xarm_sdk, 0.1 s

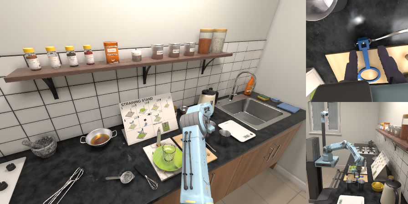R 559 -507 81, 2 -17 -98, -100 -5 -1, 36. Base. Camera 22 145 731, 79 -38 -48, -43 -90 0
arm.set_servo_cartesian([559.0, -507.4, 80.6, -179.4, -10.1, -87.1])
arm.set_gripper_position(423)
base.move(0.0, 0.0, 0.0)

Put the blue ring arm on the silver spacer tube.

arm.set_servo_cartesian([559.9, -506.7, 74.0, -179.4, -10.1, -87.2])
base.move(0.0, 0.1, 0.0)
